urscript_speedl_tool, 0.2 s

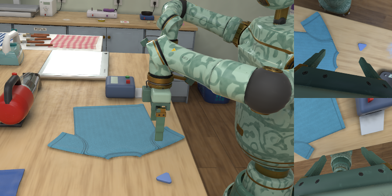R 93 431 1183, 0 100 0, -8 0 100, 110. L 53 441 831, 0 100 0, 8 0 -100, 106. Base. Camera 1433, 2 40 92, 100 -6 0

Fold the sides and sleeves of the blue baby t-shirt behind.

speedl(in_tool([0.016, -0.001, 0.019, 0.00, 0.00, 0.32]), a=5) # right
rq_move(16) # right
speedl(in_tool([0.016, -0.027, 0.015, 0.00, 0.00, 0.29]), a=5) # left
rq_move(18) # left
set_base([0.000, 0.000, 0.00])
